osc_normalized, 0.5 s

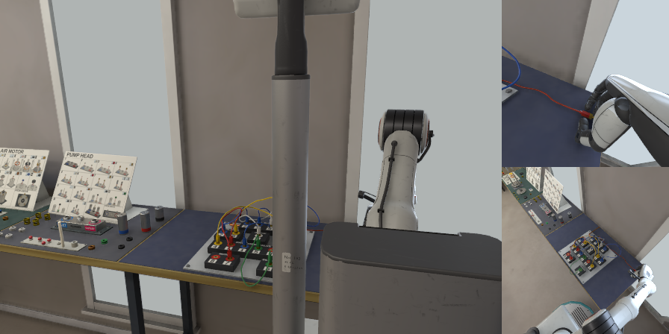R 779 10 849, 5 32 -94, 100 -2 5, 11, tips 24 44 154, 24 90 157, 9 62 105, -14 57 94, -30 55 85. Base. Camera -566 71 1477, 93 26 -26, 27 -96 -2

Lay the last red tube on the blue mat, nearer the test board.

[0.000, 0.000, 0.000, 0.000, 0.000, 0.000, 1.00, 0.001, 0.036, 0.000, 0.013, -0.060, -0.004, 0.000, 0.000, 0.000, 0.000, 0.000, 0.000, 0.000, 0.000, 0.000, 0.000, 0.000, 0.000]
